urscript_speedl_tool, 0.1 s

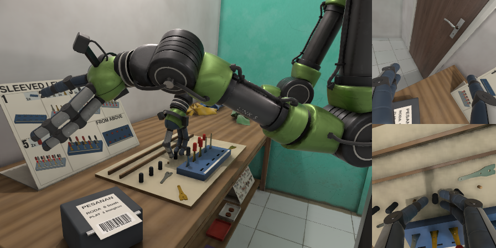R -25 328 820, 0 100 0, 59 0 81, 21, tips 0 -20 146, 12 18 147, -12 18 147. L -229 104 422, -84 50 -19, -39 -32 86, 126, tips 0 75 145, 12 -74 147, -12 -74 147. Base. Camera 364, 1 27 96, 100 -4 0

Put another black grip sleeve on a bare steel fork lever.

speedl(in_tool([0.000, 0.000, 0.000, 0.00, 0.00, 0.00]), a=5) # right
rq_move(234) # right
set_thumb([0.000, 0.010, 0.000]) # right
set_index([0.000, -0.010, 0.000]) # right
set_middle([0.000, -0.010, 0.000]) # right
speedl(in_tool([0.000, 0.000, 0.000, 0.00, 0.00, 0.00]), a=5) # left
rq_move(0) # left
set_thumb([0.000, 0.000, 0.000]) # left
set_index([0.000, 0.000, 0.000]) # left
set_middle([0.000, 0.000, 0.000]) # left
set_base([0.000, 0.000, 0.00])
